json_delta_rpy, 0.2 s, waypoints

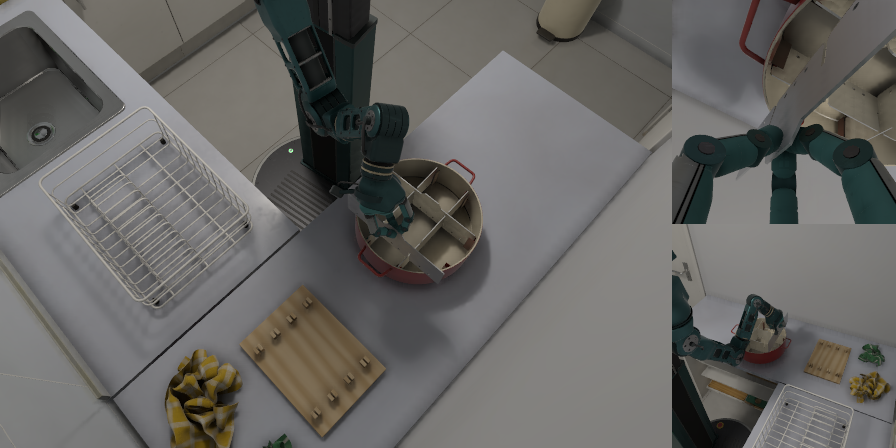R 281 471 193, 4 46 -89, -99 13 2, 0, tips 0 -9 152, 5 3 152, -5 3 151. Base. Camera 654 603 1115, -31 -24 -92, -59 81 -1

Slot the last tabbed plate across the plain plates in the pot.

{"arm": {"position": {"x": -65.9, "y": 0.8, "z": -3.8}, "rotation": {"roll": -0.1, "pitch": 0.4, "yaw": 0.4}, "grip": 0.24, "thumb": {"thumb_x": 0.0, "thumb_y": 26.8, "thumb_z": -18.5}, "index": {"index_x": -32.1, "index_y": -18.5, "index_z": -30.4}, "middle": {"middle_x": 30.2, "middle_y": -17.5, "middle_z": -29.1}}}
